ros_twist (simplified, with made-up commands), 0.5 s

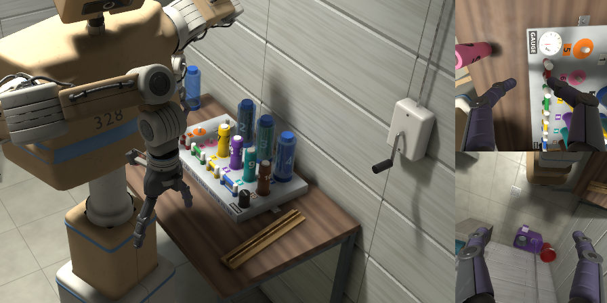R 367 -180 505, 0 0 -100, 0 100 0, 126, tips 0 -74 146, 0 74 147. L -179 470 138, 0 0 -100, 32 95 0, 46, tips 0 32 146, 0 -31 147. Base. Camera 1010 -876 1410, -46 64 -61, 79 61 4

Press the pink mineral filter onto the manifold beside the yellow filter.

right_twist: {linear: {x: -0.001, y: -0.001, z: 0.000}, angular: {x: 0.00, y: 0.00, z: 0.00}}
right_gripper: {position: 0.126}
right_thumb: {thumb_x: 0.000, thumb_y: 0.000, thumb_z: 0.000}
right_index: {index_x: 0.000, index_y: 0.000, index_z: 0.000}
left_twist: {linear: {x: -0.123, y: -0.171, z: 0.014}, angular: {x: 0.01, y: 0.01, z: 0.03}}
left_gripper: {position: 0.063}
left_thumb: {thumb_x: 0.000, thumb_y: 0.000, thumb_z: 0.000}
left_index: {index_x: 0.000, index_y: 0.000, index_z: 0.000}
cmd_vel: {linear: {x: 0.000, y: 0.000}, angular: {z: 0.000}}
